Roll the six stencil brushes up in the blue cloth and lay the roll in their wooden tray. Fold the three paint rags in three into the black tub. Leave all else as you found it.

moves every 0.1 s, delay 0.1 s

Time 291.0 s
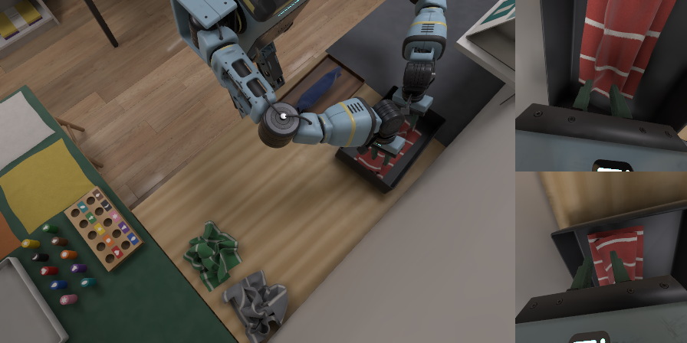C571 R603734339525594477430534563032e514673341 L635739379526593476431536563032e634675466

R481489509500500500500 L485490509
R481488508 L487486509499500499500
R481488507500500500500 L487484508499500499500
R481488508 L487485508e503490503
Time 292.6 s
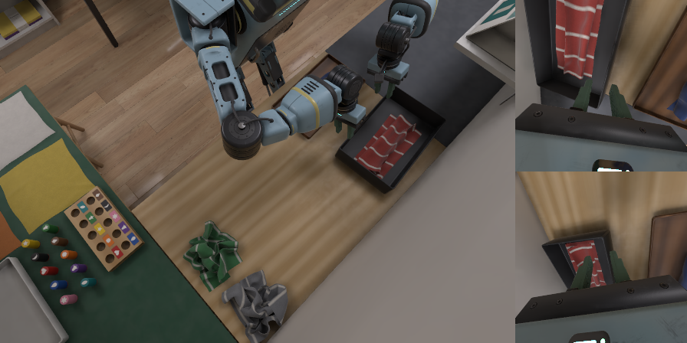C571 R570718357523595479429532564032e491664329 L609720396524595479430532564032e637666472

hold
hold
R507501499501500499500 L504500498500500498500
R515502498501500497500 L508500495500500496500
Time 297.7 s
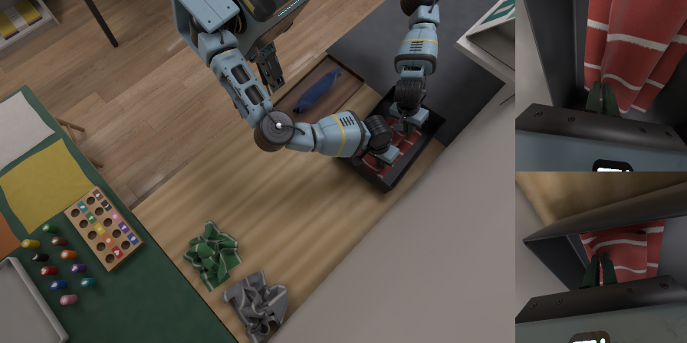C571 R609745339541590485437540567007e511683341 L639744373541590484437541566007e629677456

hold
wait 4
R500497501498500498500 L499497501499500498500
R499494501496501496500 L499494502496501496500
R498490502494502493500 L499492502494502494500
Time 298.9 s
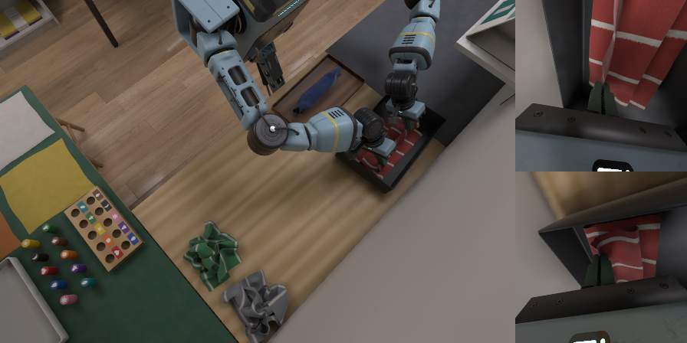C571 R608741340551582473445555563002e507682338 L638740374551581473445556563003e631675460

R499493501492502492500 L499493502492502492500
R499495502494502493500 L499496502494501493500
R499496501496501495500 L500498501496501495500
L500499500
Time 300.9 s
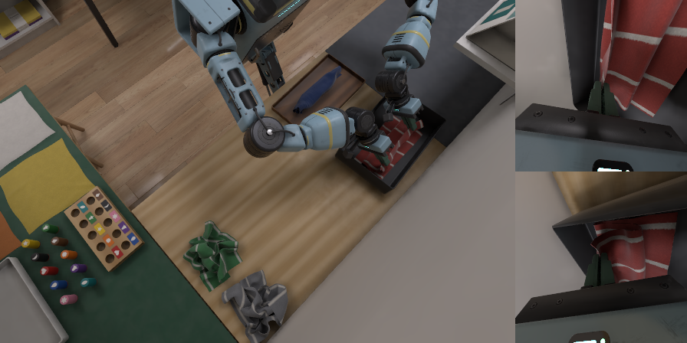C571 R610739339561570462455569557002e505685338 L640739373561569461456570556003e632677462

R501508499503500503500 L501510499503499503500
R500509499504499505500 L499510500505499505500e497498495
R499508501505498506500 L499508501505499506500
R498507502506498507500 L498507501506499507500
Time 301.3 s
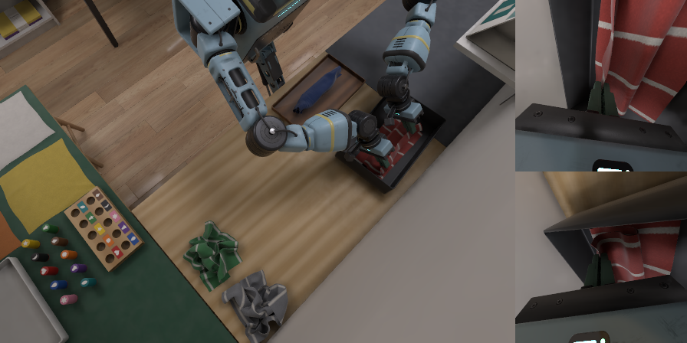C571 R610743338558574465452565559002e506685339 L641743372558574465452565559003e631678460

R497507503507498508500 L497507503507498508500
R497505504507498508500 L497505503507498507500
R496505504506498507500 L497504504506498507500
R496503503505499505500 L496503504505499506500
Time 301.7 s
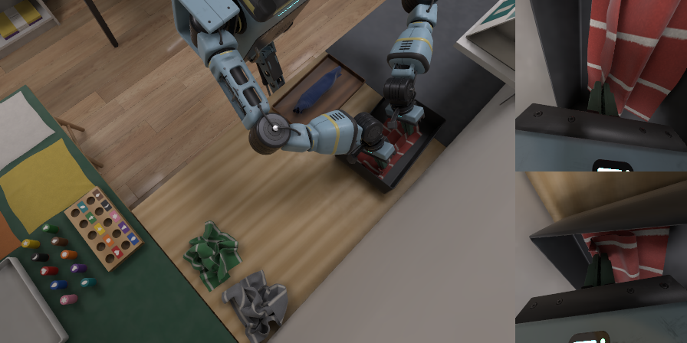C571 R609746339550583475444553563002e509683340 L640745373550582474444554563003e630677458

R497501503504499504500 L497502503504499504490
hold
hold
hold
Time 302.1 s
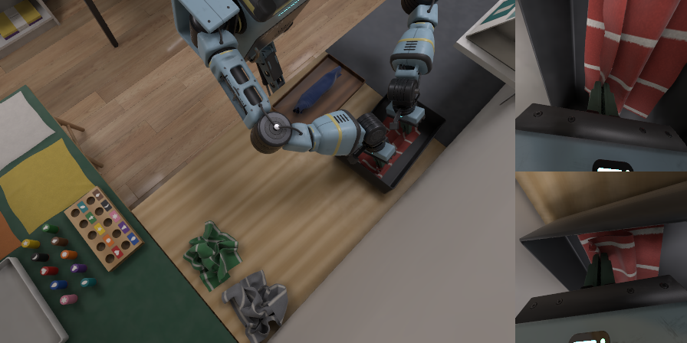C571 R608746340545587480440546565002e509683340 L639746374546587479440547565003e629677457

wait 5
R500497499 L500498501
R500494499 L500494501
R500495500
hold
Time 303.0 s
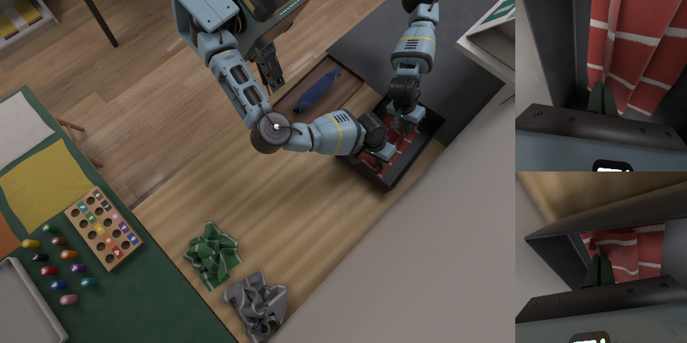C571 R608745340545587480440546565002e509682340 L639744374545587480440547565002e630676458

R500500500
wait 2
R500500500500500500517 L500499499500500500518
hold
L500500500
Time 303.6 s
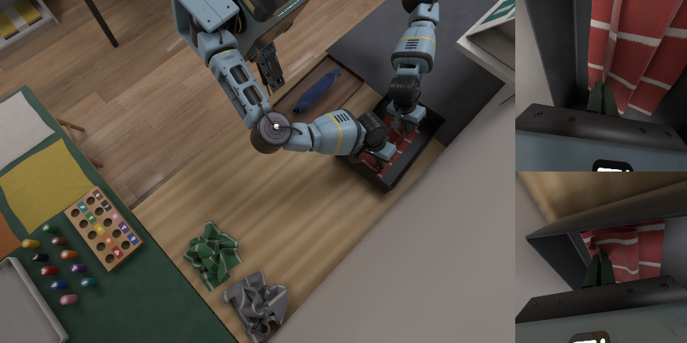C571 R608745340545587480440546565010e509682340 L639744374546587480440547565010e630676457

hold
hold
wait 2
R498495502500500500507 L498494502500500500506
R496488504 L496488504
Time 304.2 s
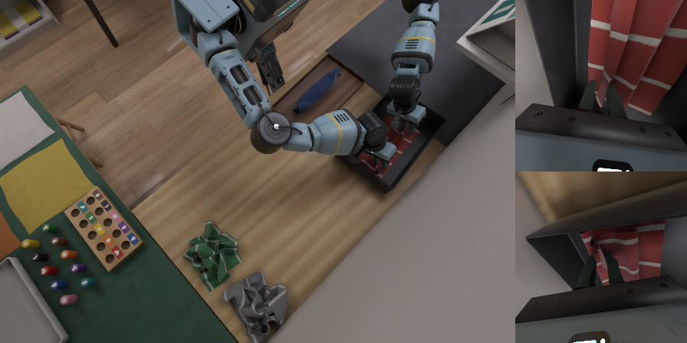C571 R608745340545587480440546565019e509682340 L639744374546587480440547565020e630676457

R493482506 L494482507
R491481507500499501500 L493481509500499501500
R491485507498494503500 L492485508498494503500e505491506
R492492507496489505500e499488496 L492491508496488505500e503495504
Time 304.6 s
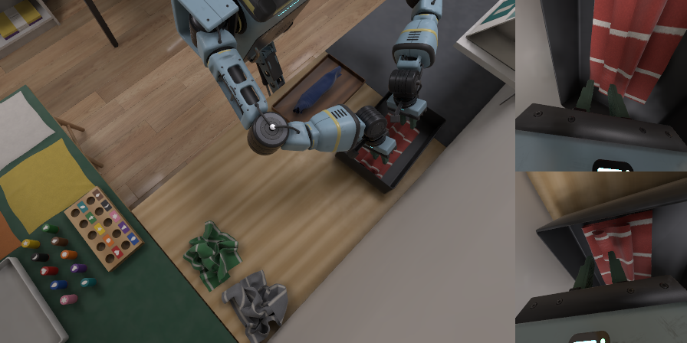C571 R605738343545587480439546565026e507678337 L636738377545587480439547564026e632673460

R492496506495486506500 L494495508495486506500
R493494505495486506500 L495495507495486506500
R492496506495486507500 L493497507496486506500
R492497505495486506500 L494496507495486506500
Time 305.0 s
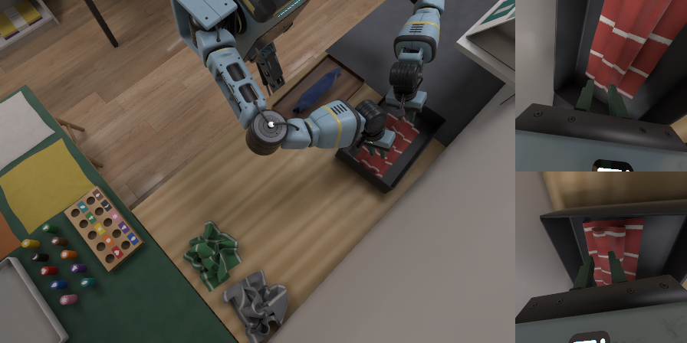C571 R602735345541589482425544549026e506674336 L633734380542589482425545548026e633672463

R493497504495486506500 L495497507495486506500
R493497504495486506500 L495497507495486506500
R493498504495486506500 L495498506495486507500
R493498503495486506500 L496499505495486507500
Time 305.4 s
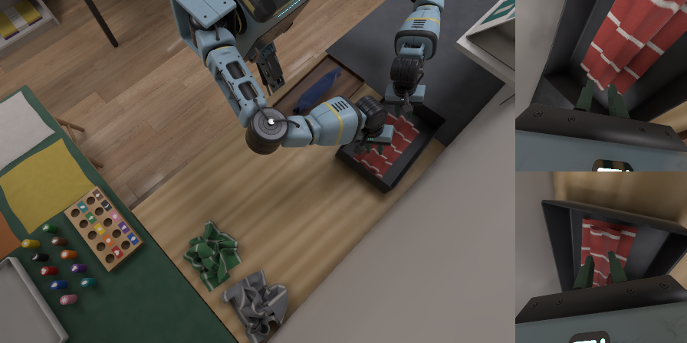C571 R598733348537592484412540527026e506670336 L630733383537591483413541527026e634674465

R494499502495486506500 L497499505495486506500
R495499502495486506500 L496499505496487506500
R495499502495486507500 L496499504496486506500e501501504
R496500501495486506500 L497500503496486506500e501501504
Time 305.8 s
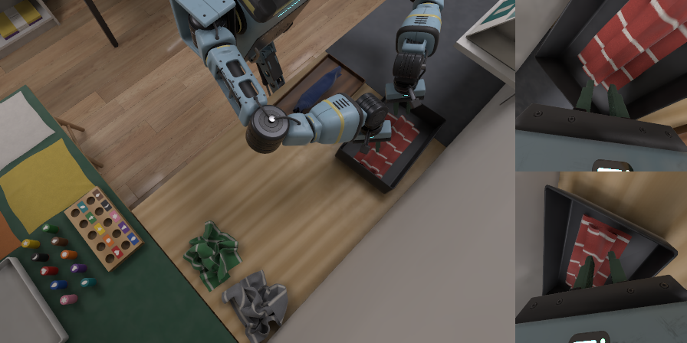C571 R595733349532594484406533505026e506668336 L629732386531593483406533505026e635676468

R496501501496486505500 L498501503496486505500
R496502500497486505500 L498502503497485505500
R497502500498485505500 L498502503498485505500
R497504500498485506500 L498504503498485505500
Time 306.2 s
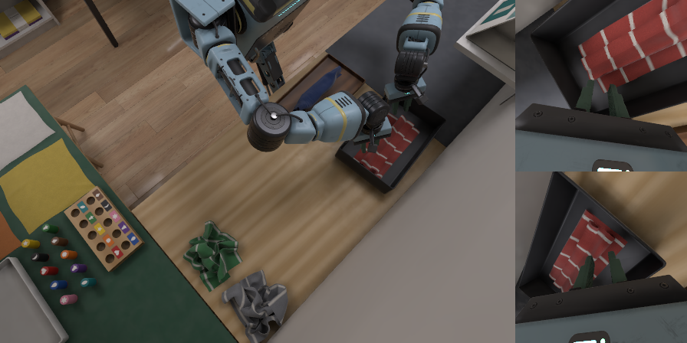C571 R594733349527595484405524482026e507666336 L627733387527595484405524481026e635677469

R497505501497485506500 L498504502497485505500
R497505501497485505500 L498505503497485505500
R497506500497485505500 L498506503498486506500
R497507500498485505500 L498507502498486506500
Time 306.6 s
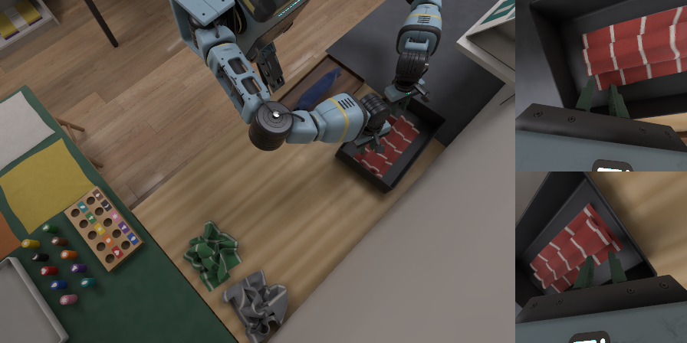C571 R592735349522597486410515459026e508666337 L626735388523596486410516459026e635680470

R497507500498485505500 L499508502498485505500e500504502
R497508500497486505500 L499508501497485505500
R497509500497486505500 L499508501497485505500
R498509500498486505500 L499508501498486505500
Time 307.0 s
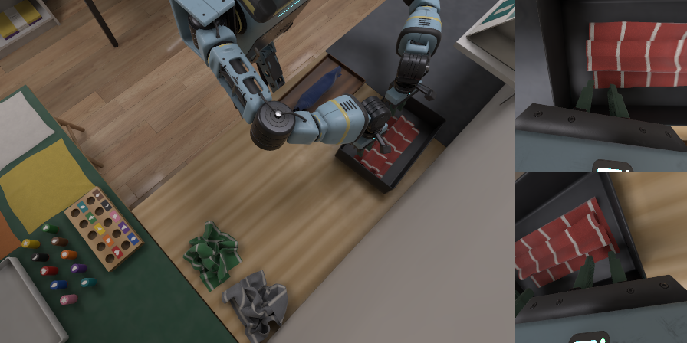C571 R591738349518598487421507440026e510667337 L626738389518597487421506439026e634683471

R499507499498488504500 L500507501499489504500
R499505499499492503500 L500505500499492502500
R499503500 L500503500499496501500
R499501501500499500500
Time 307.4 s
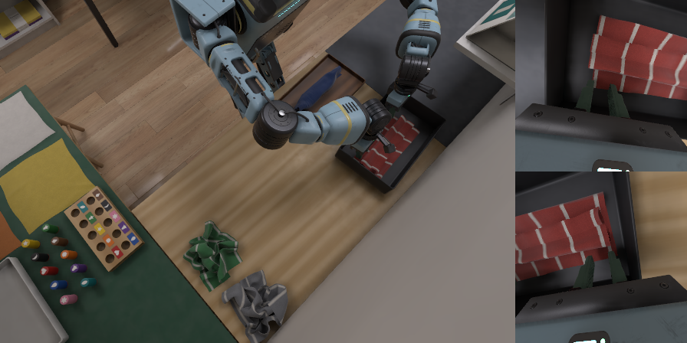C571 R590741349514598487432501427026e511668338 L626741389515598487431501427026e634685472

hold
hold
R499504498 L499503499
R498508497 L498507498
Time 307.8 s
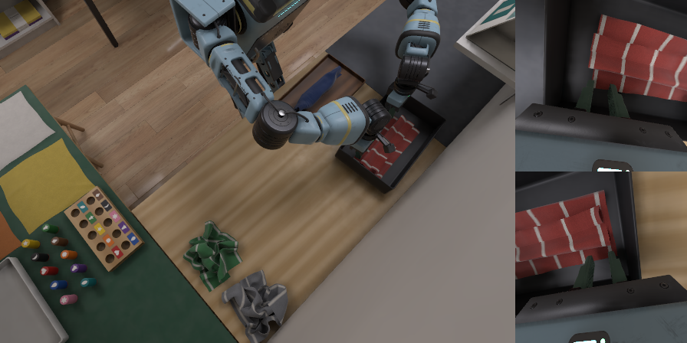C571 R590742349514598487433500426026e511668338 L626741389515598487433500426026e634686472

R498513497 L498512497
R499514498 L498515497
R499512499 L498513499
R500508500 L500509500
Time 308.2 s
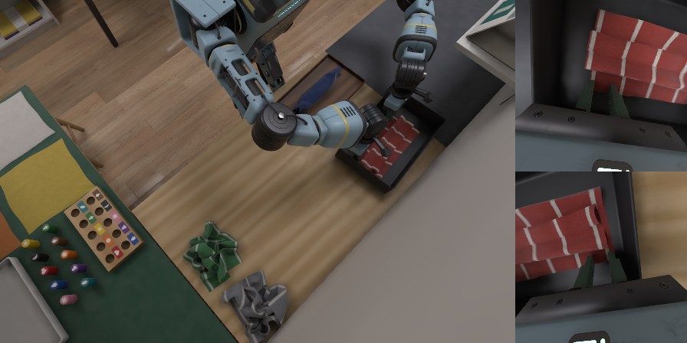C571 R589746348514598487433500426026e511670338 L625746388515598487433500426026e633688471

R500504500 L500504500
hold
L500501500
hold
R500502500500500500497 L500501500500500500497
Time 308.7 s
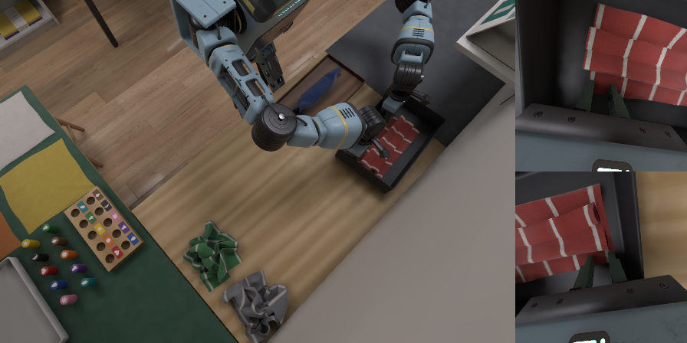C571 R589748348514598487433500426026e511671338 L625748388515598487433500426026e632689471

R501502501 L499501499
R502502502500500500497 L498501498500500500497
R502502502 L498501497
R502502502500500501497 L498501497500500500497
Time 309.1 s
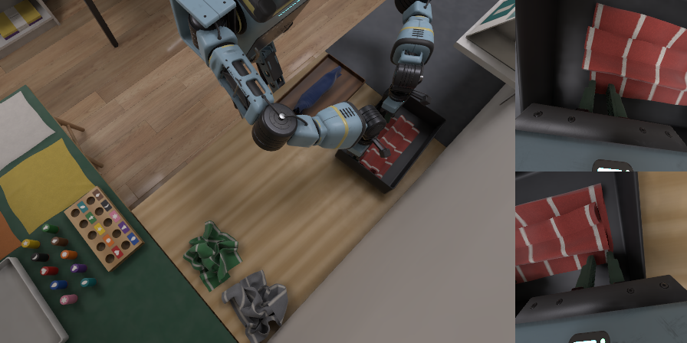C571 R590748348515598487433500426021e511671339 L624748388515598487433500426021e632689470

R502502503 L498501497
R502502503500500500497 L498501497500500501497
R502502503 L498501497
R502502503500500500497 L498501497500500500497
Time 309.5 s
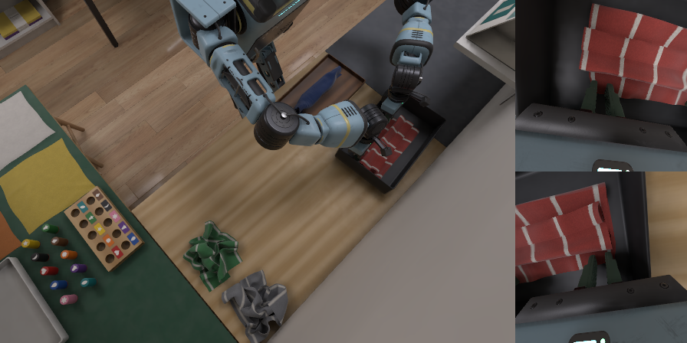C571 R591748349514598487433500426016e512672339 L623748387514598487433500426015e632689469

hold
R501502501500500500497 L500501500500500500497
hold
R500502500500500500497 L500501500500500500497
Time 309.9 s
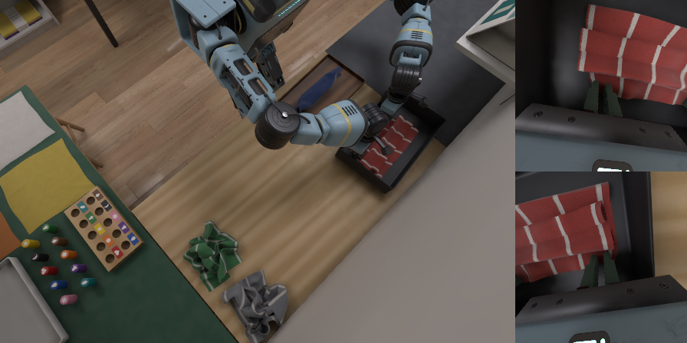C571 R591748350514598487433500426011e513672340 L623748386515598487433500426010e631690469

hold
R500502500500500500497 L500501499500500500497
hold
hold
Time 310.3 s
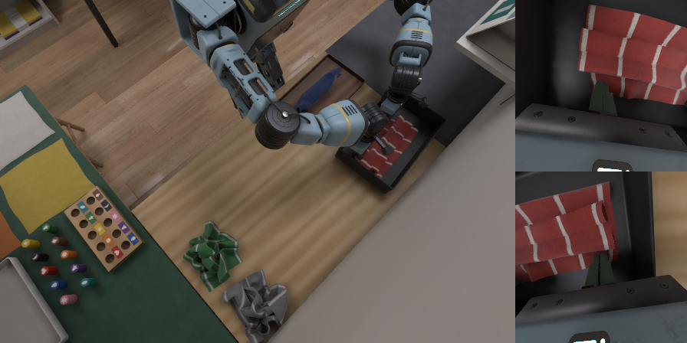C571 R591748350514598487433500426000e513672340 L623748386515598487433500426000e631690469

L501501500
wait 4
R499498500501500501500 L500496500500500501500
R499495500502500502500 L500493500501500501500
R500495500 L500494500
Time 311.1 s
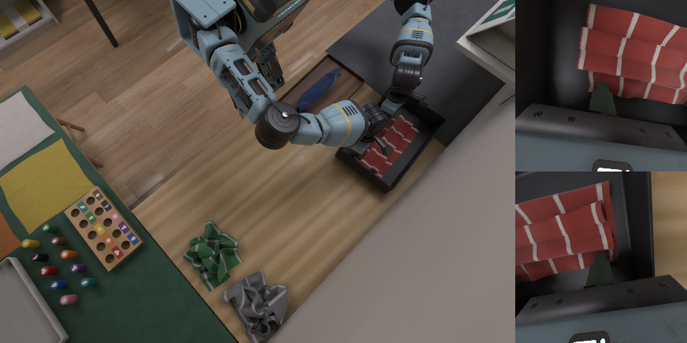C571 R591748350513598488433500426000e513672340 L623747386514598487433500426000e631689469

R500497500
hold
hold
R499500499502500502530 L501499500502500503530e500495497
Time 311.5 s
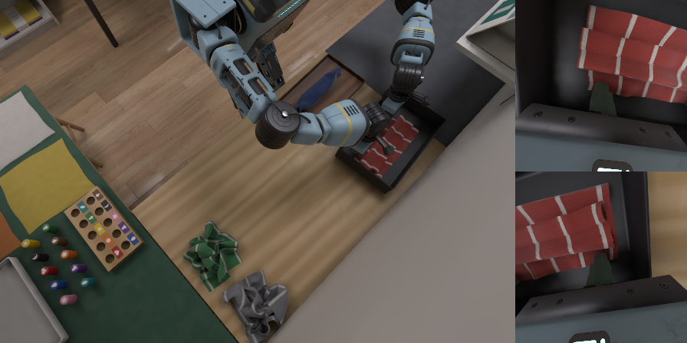C571 R591746350513599489433500426000e513671340 L623746386514598488433500426000e631689468

R498498499504500505500 L501497501505500505500
R498497500505500506500 L500496502506500506500
R498498500505500506500 L500498502505500506500
R499498500503500504500
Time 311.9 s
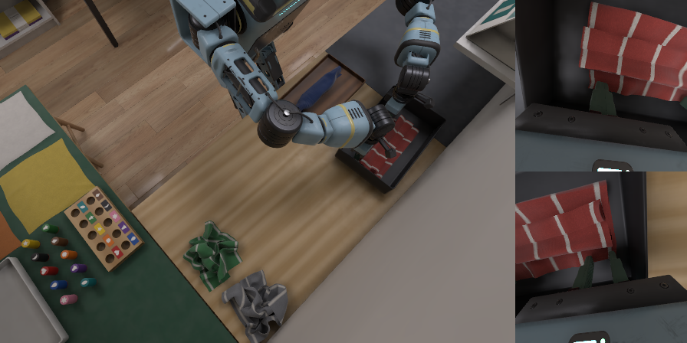C571 R590745350506600495433500426030e514671341 L623745387506600494433500426000e631687467

L500499500501500501500
hold
hold
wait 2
R500503500501500501500 L497504498501500501500
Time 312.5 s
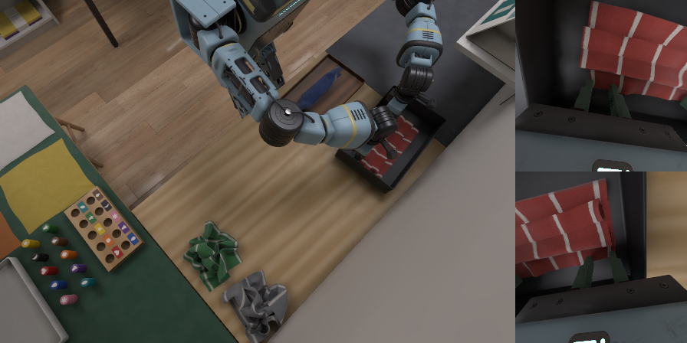C571 R590745350504600496433500426030e515671341 L623745387504600496433500426030e631687466

R499507501 L495507496
R499509501501500501500 L496510497
R500509500 L498510499
R500506500 L499507501
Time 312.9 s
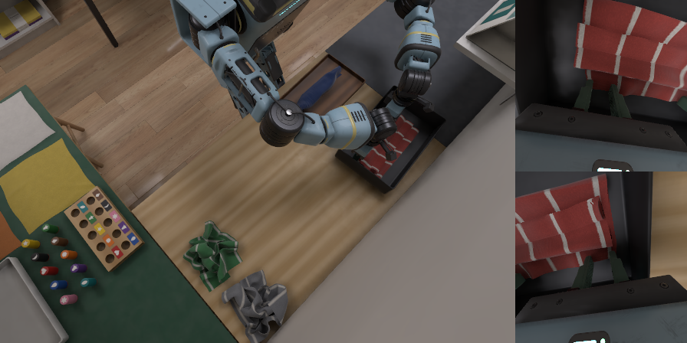C571 R590747350502600497433500426030e516672342 L622747386503600497433500426030e630688464

hold
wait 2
L501503500
R500503500
hold
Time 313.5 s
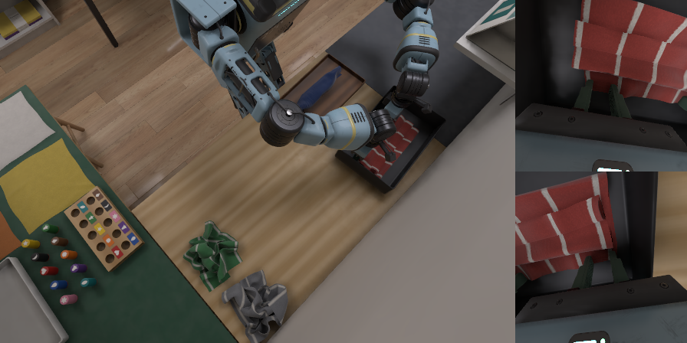C571 R590748350502600498433500426030e516673342 L621748386503600497433500426030e629689464

hold
R500503500500500500497 L500503500500500501497
hold
R499503499500500500497 L500503500500500500497
R499503499
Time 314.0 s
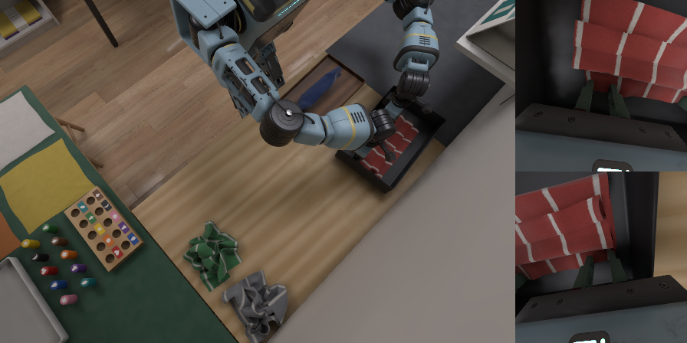C571 R590748350503600498433500426027e516673342 L621749386503600497433500426027e629689464

R500503499500500501497 L500503500500500500497
hold
R500503500500500500497 L500503500500500500497
hold
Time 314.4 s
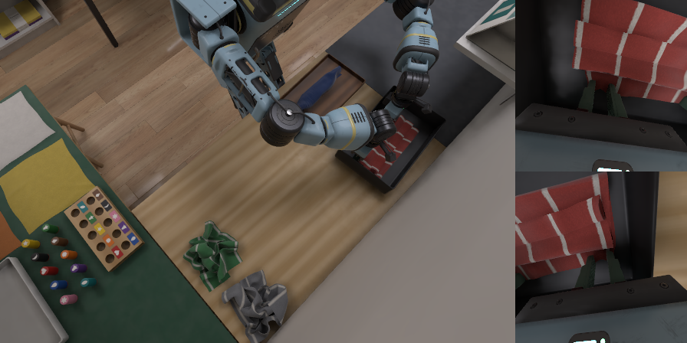C571 R590748350502600498433500426022e516673342 L621749386503600497433500426022e629689464

R499503499500500500497 L500503500500500500497
hold
R500503499500500500497 L501503500500500501497
hold
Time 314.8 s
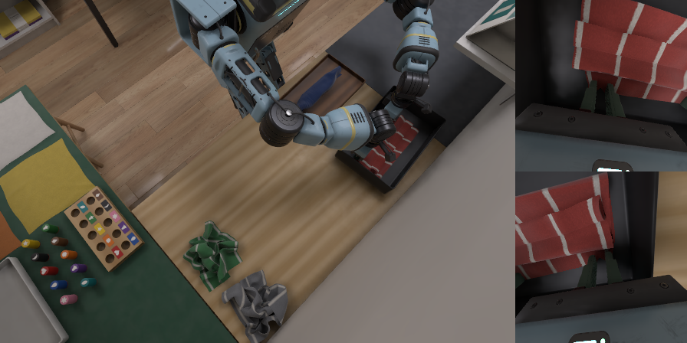C571 R590748350503600498433501425017e516673342 L621749386503600497433500426017e629689464

R499503499500501501497 L501503501500500500497
hold
R500503499499500500497 L500503500500500500497
hold
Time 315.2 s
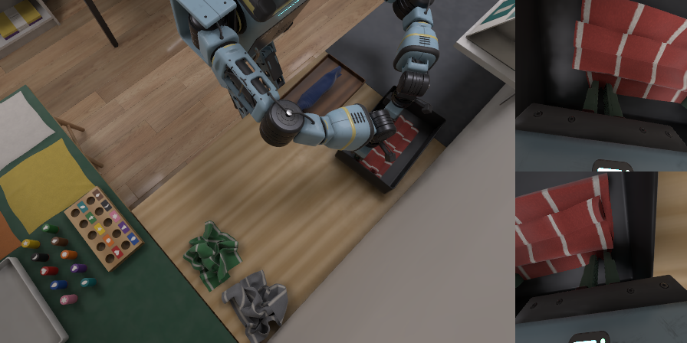C571 R590748350502600498433500426012e516673342 L621749386503600497433500426012e629689464

R499503499500500500497 L500503500500500500497
hold
R500503499500500500497 L500503500500500500497
hold
